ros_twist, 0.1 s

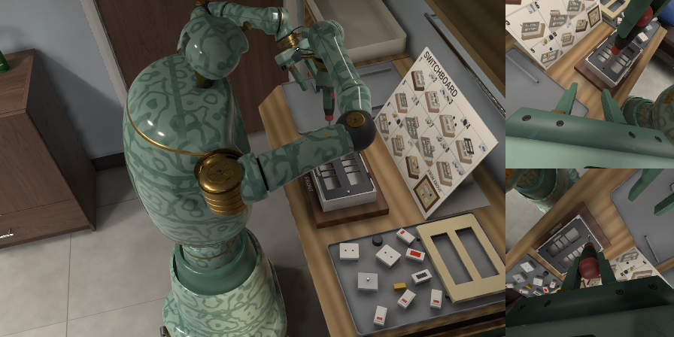R 421 81 255, 3 -1 -100, 42 91 0, 28. L 407 216 216, 31 -59 -74, -88 -47 0, 44. Base. Camera 85 -1005 1242, 6 67 -74, 97 -21 -11

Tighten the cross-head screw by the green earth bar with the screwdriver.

right_twist: {linear: {x: 0.000, y: 0.001, z: 0.020}, angular: {x: 0.00, y: 0.00, z: 0.00}}
right_gripper: {position: 0.019}
left_twist: {linear: {x: 0.000, y: 0.000, z: 0.000}, angular: {x: 0.00, y: 0.00, z: 0.00}}
left_gripper: {position: 0.044}
cmd_vel: {linear: {x: 0.000, y: 0.000}, angular: {z: 0.00}}
